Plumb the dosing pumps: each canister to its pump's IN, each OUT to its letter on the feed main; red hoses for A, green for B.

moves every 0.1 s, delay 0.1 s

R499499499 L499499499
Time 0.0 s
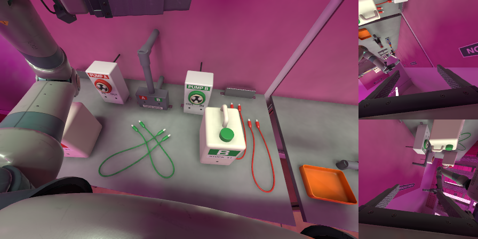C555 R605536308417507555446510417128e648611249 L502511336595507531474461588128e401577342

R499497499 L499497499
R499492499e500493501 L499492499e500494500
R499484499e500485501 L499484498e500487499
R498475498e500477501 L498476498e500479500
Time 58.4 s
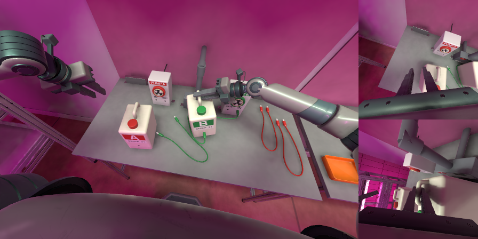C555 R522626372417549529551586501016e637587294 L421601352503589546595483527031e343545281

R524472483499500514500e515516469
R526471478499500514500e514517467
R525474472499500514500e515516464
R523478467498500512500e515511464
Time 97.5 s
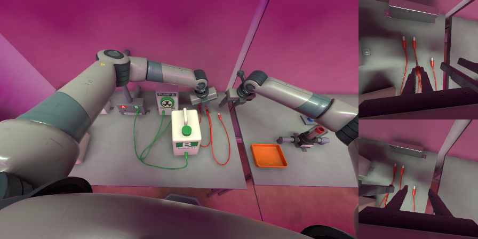C555 R569660382492594534599505510070e633586299 L542666377535594503593465513014e442574351

R484522485503501494500e489513503 L493498490494499491500
R492520492 L496499493
R498514497
R500508498 L500500498499500500500
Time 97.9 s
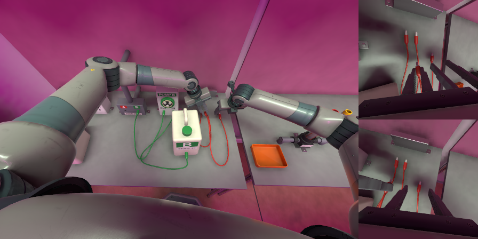C555 R565667379497593536600500509070e631590299 L541666375543590499589458516014e436577350

hold
hold
hold
R500508501499501500461
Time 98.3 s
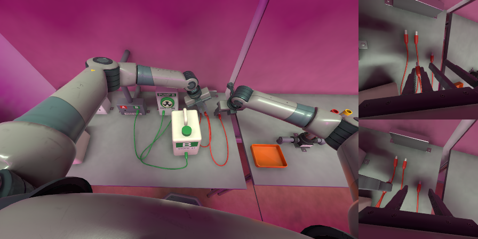C555 R565669378497593536600500509070e630591299 L541666375542591498590459516014e436577350

R501518504498503500500
R502525505497505500500
R502524505497505500500
R501520503
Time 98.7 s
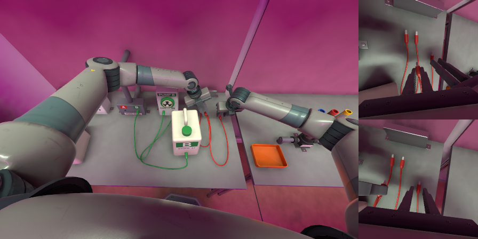C555 R566675380498594534600500505031e628594300 L541666375542591498590459516014e436577350

R500516501
R500510499
R500507499
hold
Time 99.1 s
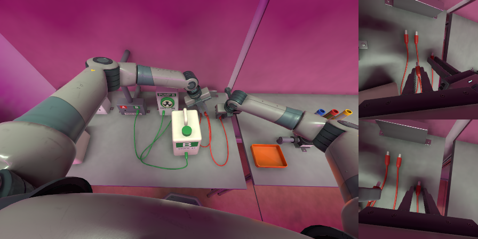C555 R566681381499595532600500503031e626597300 L541666375542591498590459516014e436577350

R499501499
R499500499500500500469
hold
hold
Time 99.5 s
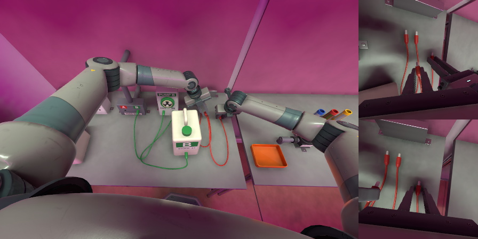C555 R566681381499595532600500503017e625597300 L541666375542591498590459516014e436577350

hold
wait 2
R498486499 L498496500501500500500
R499470500e506485504 L495490502502499501500
R501451502502500501500e511476505 L488476508504499503500e494479504
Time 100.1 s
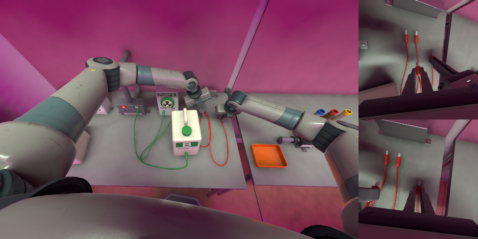C555 R566681381499595532600500503014e626597300 L541666375542591498590459516014e436577350

R502441503503500501500e513472504 L480462513507498504500e489467507
R503438504503501502500e513472503 L473451518508497506500
R503438505503501502500e511472504 L469448520509497506500
R503441506 L466446522509497506500
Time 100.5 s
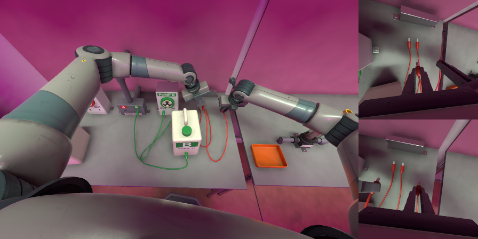C555 R567662382497594535600502503014e631588301 L535655379538592506591461516014e431566352

R502442506503500502500 L464448522509497506500
R502443506503500502500 L463448522509498506500
R503444505503500502500 L462449521509498505500e475463495
R502444505503500502500e505473504 L461449520509498505500
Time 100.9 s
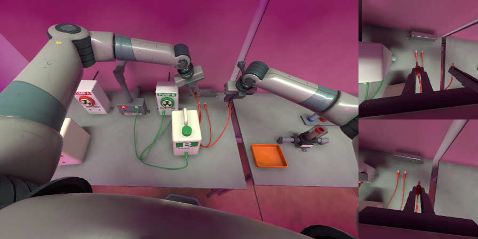C555 R568641384495592538600504502014e635578301 L523636387531593517593466515014e423552352

R503444505503501501500 L460449519509498505500
R502444504503501501500 L459449518509499505500
R501446503503501502500 L458451516510499505500
R501445503 L457451515510499505500
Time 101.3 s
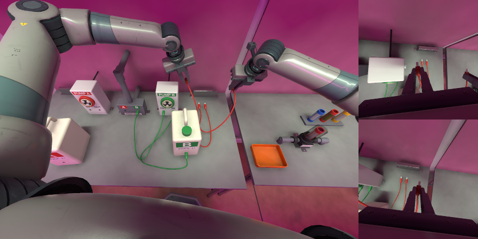C555 R569622386494591542600506502014e637569302 L509618395525592529595470513014e412539349

R501445503503500502500 L457450513510499506500
R501444503503500502500 L456449512510500506500e473474484
R501446502503501502500 L457451511510500506500e472474482
R501451501503501501500 L461456509509500505500e476477483
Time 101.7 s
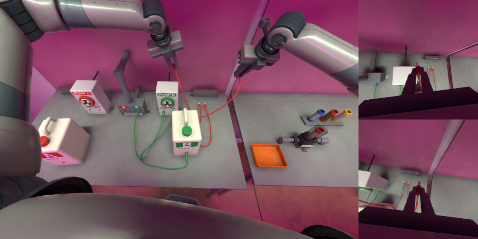C555 R570603388492589545600508502014e638561303 L494601400519590540596475510014e402529343

R501460500502501501500 L468464507508500504500
R501475500 L480478504
L491490502
L498497500
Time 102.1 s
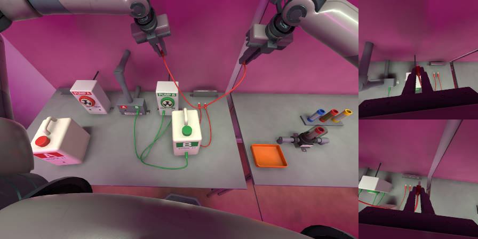C555 R570588389491588547600510501014e638554304 L482587403515586549597479508014e394523337

hold
hold
R499498498
hold
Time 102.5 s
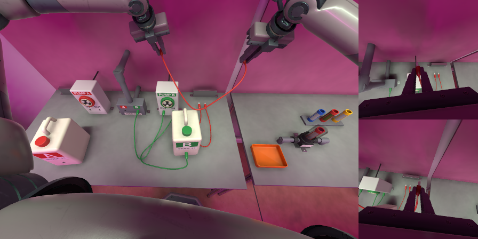C555 R570587389491588547599510501014e638553303 L481587403514586549598479508014e393522337

R500498498 L500499498
L501500498
hold
R500499498 L501499498
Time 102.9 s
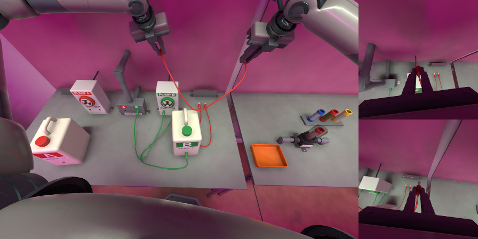C555 R570587389491588547599510501014e638553303 L481587403514586549598479508014e393522337

hold
hold
B500501500
B499508500
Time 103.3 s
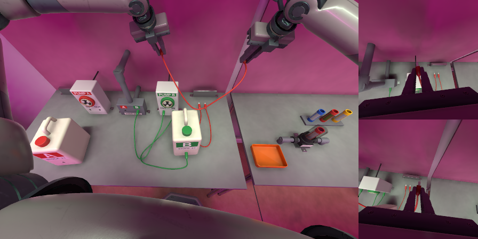C555 R570587389491588547599510501014e638553303 L482587403514586549598479508014e393522337

B497520500
B494533499
B492543499
B491552500
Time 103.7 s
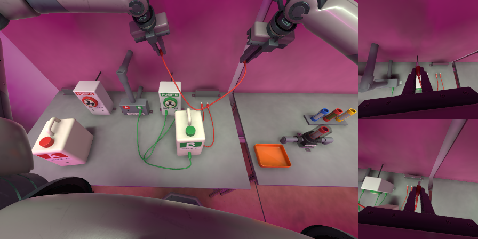C555 R569588388490588547599511501014e635553303 L481587403514586549598480508014e390522337

B490558500
B490562499
B490562499
B490561499
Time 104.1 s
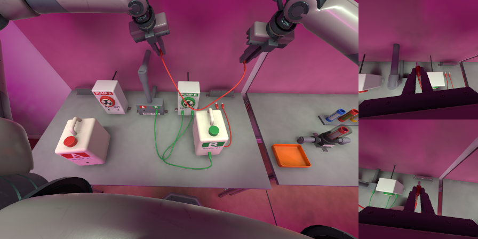C555 R570587389491588547600510501014e638553304 L481587403515586549597479508014e393522337

B490556499
B491550500
B493541500
B495531500
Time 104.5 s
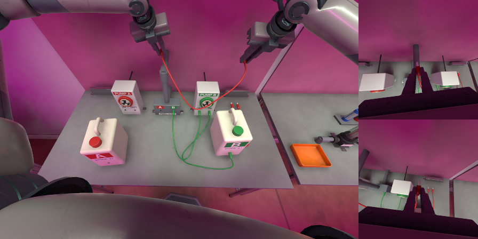C555 R571587388491588547600510501014e639553303 L482587403515586549597479508014e394522337

B497519500
hold
hold
hold
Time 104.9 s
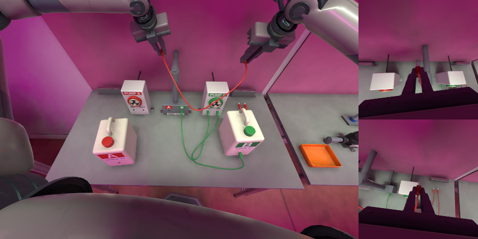C555 R571587389491588547600510501014e640553303 L483587403515586549597479508014e396522337

hold
hold
hold
hold
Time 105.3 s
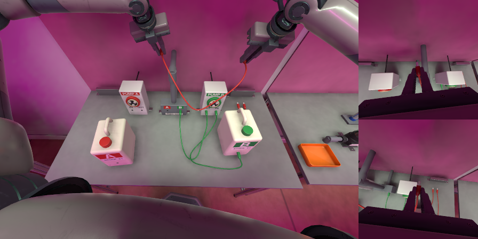C555 R570587389491588547599510501014e638553303 L481587403514586549598480508014e393522337

hold
hold
hold
hold
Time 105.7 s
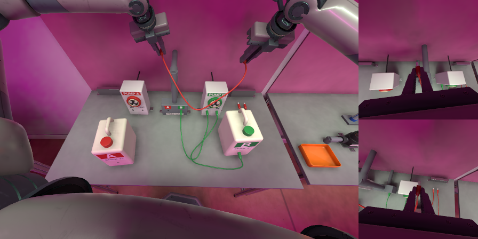C555 R570587389491588547600510501014e638553303 L482587403514586549598479508014e393522337

hold
hold
hold
hold
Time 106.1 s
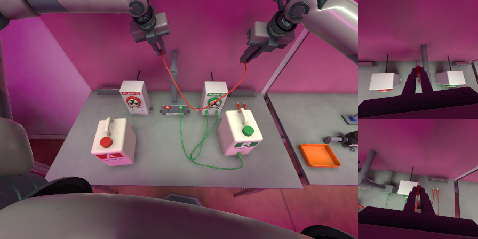C555 R570587389491588547599510501014e638553303 L482587403514586549598479508014e393522337

hold
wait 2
Re499495501
Re503483499
Re504472496 Le502501501
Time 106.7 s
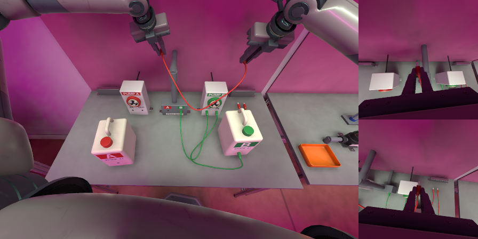C555 R570588389491588547599510501014e638554303 L482587403514586549598479508014e393523337

Re504469495
Re502466495
Re501466495
Re498465496
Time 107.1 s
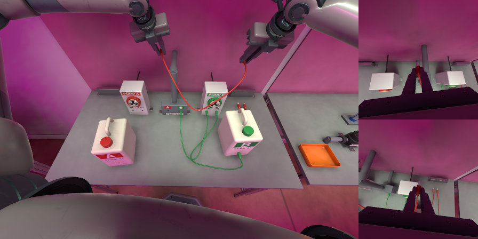C555 R570587389491587548600510501014e640542301 L482587403514586549598479508014e393522337

Re497466496
Re496466496
Re494467497
Re492466497
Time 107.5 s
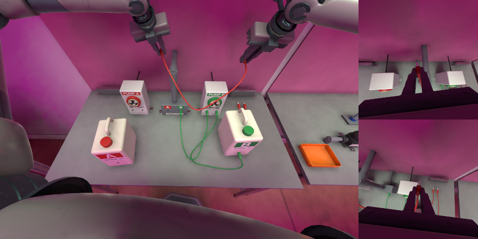C555 R570587389491587548600510501014e640530299 L482587403514586549598479508014e393522337

Re491469498
hold
hold
hold
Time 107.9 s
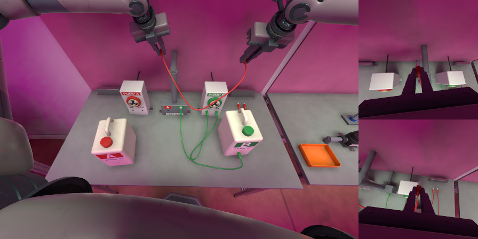C555 R570587389491588547600510501014e638519297 L482587403514586549598479508014e393522337

hold
R489508496499500503500 L496509492499501503500
R477518493498500506500e495509509 L491519486498501507500
R463530490498500509500 L486531480497501510500
R455537488497499510500 L483538477496501512500
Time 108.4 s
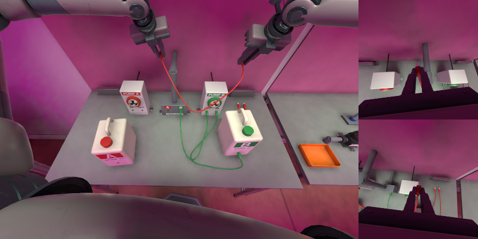C555 R567590388488588546599513500014e637520299 L480590401512587548598483507014e393523337

R451540487497499511500 L481542475495502513500
R450541487497499511500 L481543475495502514500
R450541487497499512500e486529521 L481543475496501513500e511512508
R450541486497499511500 L481542476496501513500e513512509
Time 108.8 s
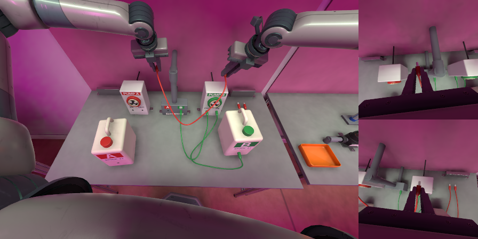C555 R551604384477587543597525500014e634528305 L474605393499590543600498506014e395526339

R450541486497499511500 L482543476496501512500e512514509
R450541486497499511500 L481543476496501512500e512516509
R451541487498499511500 L481543477497501512500
R452542488498499510500 L480543478497501513500
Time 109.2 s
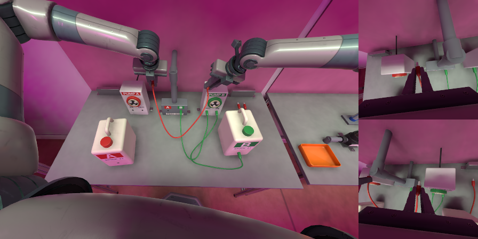C555 R533619379465585539593538500014e628539312 L468620385486591539599513504014e399531342

R452542488498499510500 L481542478497501512500
R452542489498499510500 L479542479496500512500e515522509
R453542489498499511500 L479542480496500512500e516524509
R453543489498498511500 L478542482497500513500e517525509
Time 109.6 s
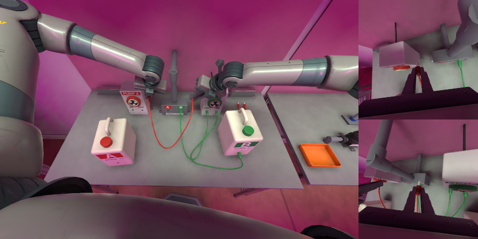C555 R516634375455581536587549499014e621554317 L461636377473589536596528502014e403538345

R454543490498498511500 L477543484497500513500e519527509
R454544490498498511500 L476543486497500513500e513535506
R456543492498498511500 L475541491497500512500e507541502
R458544494498499510500 L475541494497500512500
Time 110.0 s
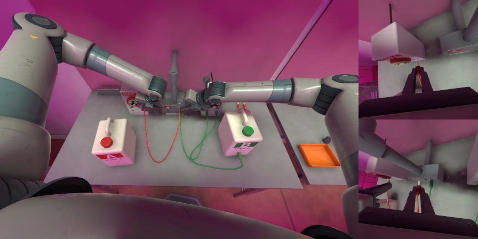C555 R499651372443576532580560500014e612572320 L453652372459585532590543501014e409549348

R465537499498499509500 L478534500498500510500
R473534502499499507500 L483531504499500509500e508531500
R483527505500499505500e479516504 L489523507e503529498
R489519506500500503500 L493518507500500504500e503523498
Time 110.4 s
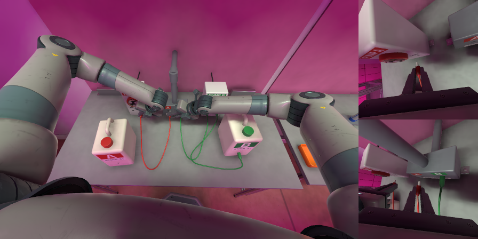C555 R486665371435570529573569499014e603587320 L445666372448580529584555500014e411561348

R495510505500500502500 L497510506e503513499
R498505502 Le503506500
hold
hold
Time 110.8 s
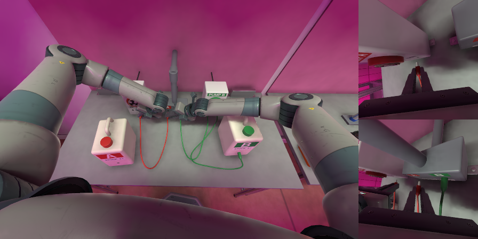C555 R483670374432568529570571499014e599589321 L443670374445578529582558500014e412567347

hold
L500499499
hold
R501499498 L500499500
R502499498 L501499500
L501499500
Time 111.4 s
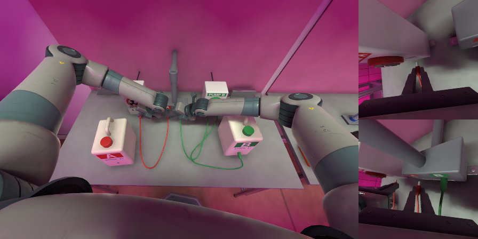C555 R483671374432568529570571499014e598588321 L443670374445578529582557500014e412567347

hold
hold
R500499503 L502499505
R500498508 L504499509
R500498509 L504499510
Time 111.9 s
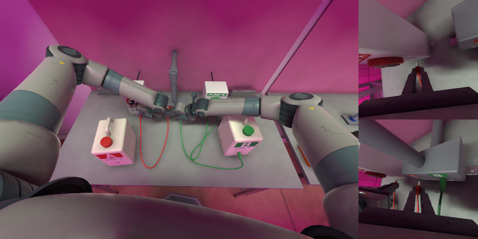C555 R483671374432568529570571499014e598588321 L443670375445578529582557500014e412567347

R500499507 L502499508
R500499504 L501499505
R500499504 L500499505
R501499509501501500500 L501499510
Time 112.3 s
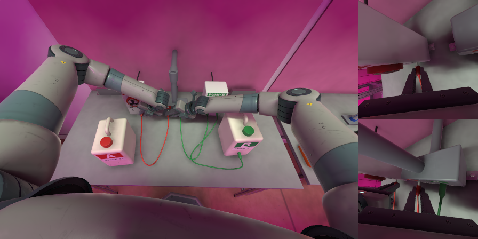C555 R483671377432568529570571500014e596585323 L443671378445578529582558500014e413567348

R501499516 L501499517501502500500
R502499525502502499500 L501499525502502500500
R501499531502503499500 L501499529503502500500
R501499530e489504502 L501499529
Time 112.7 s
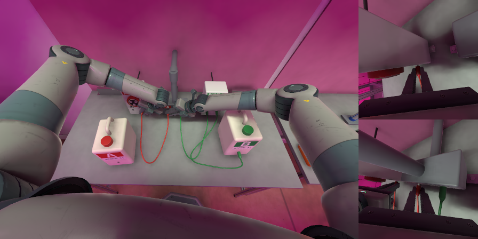C555 R483671381432568528571571500014e593582327 L443671383445579528582558499014e414567350

R501499527e496509498 L501499524
R501500516503502501500e503505497 L501499513503501499500
R501500503502501501500e507500498 L501499502502501499500
R501500498 L501499498
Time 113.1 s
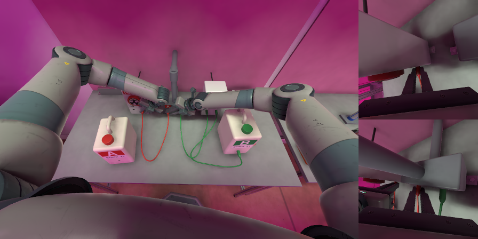C554 R483671385433569528571570499014e591583329 L444671386445579527582558499014e415568352

R501499496 L501499496e499498500
R501499497 L501499497e499498500
Le500499500
R501499498500500500500
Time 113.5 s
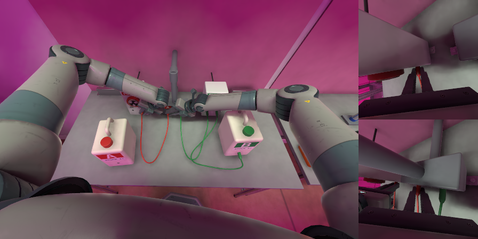C555 R483671380433568529571571499014e594583324 L444671381445579528582558499014e414567348

hold
hold
hold
R501499497500500500517 L502499497500500500517
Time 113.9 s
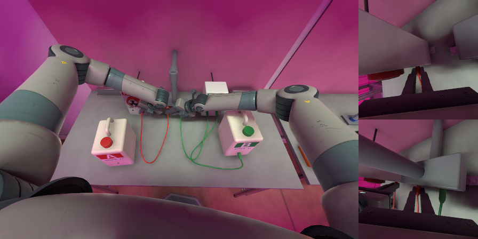C555 R483671380432568529571571499014e594583324 L444671381445579529582557499014e414567348

hold
hold
R500498497
R501497497 L501497498
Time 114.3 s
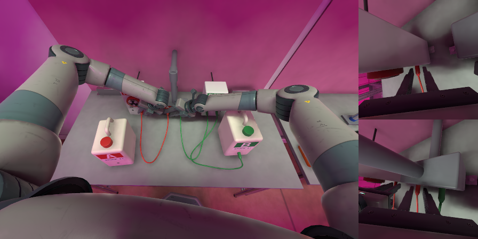C555 R483671380432568529571571499031e594583324 L444671381445579529582557499031e414567348

R508489493 L506489495
R518478489501500499500 L513479490500500498500
R528466484501501496500 L519468485501500495500
R534458481502501493500 L522462482503500492500e491479500
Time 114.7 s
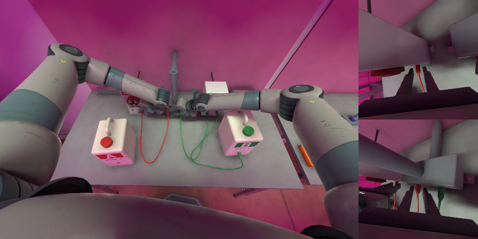C555 R486668379433568529571570500031e599582323 L446668379446579529582557499031e414565348

R537453480503501491500 L520458483504500490500e486475498
R539453481504501490500 L518457486504500489500e484473497
R540454481504501489500 L515455489504499488500
R541455481504500488500e530457491 L514455492504499487500
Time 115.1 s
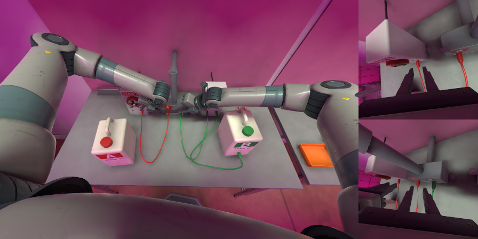C555 R499653373440573533578563501031e612574319 L453654374455583533588547501031e408557347

R542455482504500488500e528453490 L512454494505499487500
R543455482504500488500e526453488 L512454494505499487500
R543456481504500488500e525452486 L511453494505499487500
R544456481504500488500 L511453495506499486500
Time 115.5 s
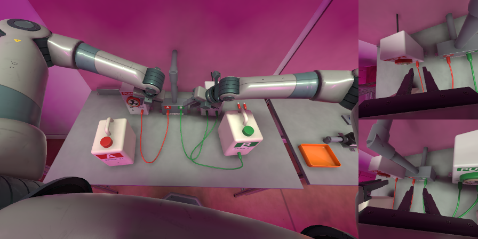C555 R514636367451579538586551503031e624559315 L458638372469587537595532504031e400548344

R544456481505500487500 L510453496506498486500
R543457482505500487500 L510454497506498486500
R538461484504500488500 L509458497506498488500
R531468487503500490500e513467483 L507466497505498490500e487487491
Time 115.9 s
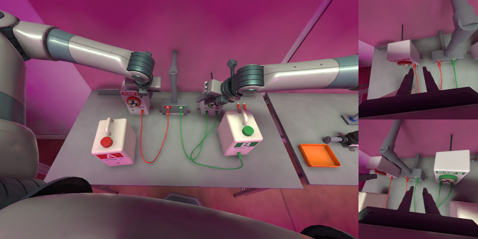C555 R529621361463582543592538506031e632543309 L461621371483589543599515508031e390541339

R520480491e508478489 L505479498503499494500
R509491495501500497500e502490496 L502490499
Re499497500
hold
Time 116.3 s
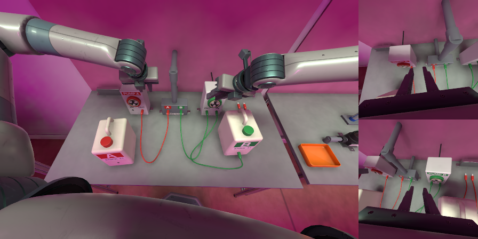C555 R538612359470584546595530507031e636534304 L463612371491588547599505510031e386537336

hold
hold
B502494498
B506483494
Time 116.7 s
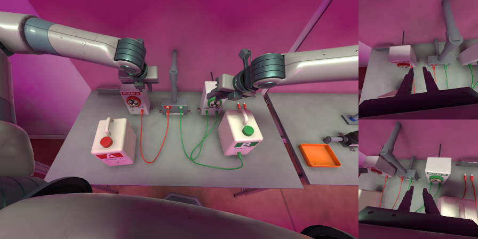C555 R538612358471584546595529507031e636534304 L463612370491588547599505510031e386537336

B510471491
B513461487
B516452484
B518445481
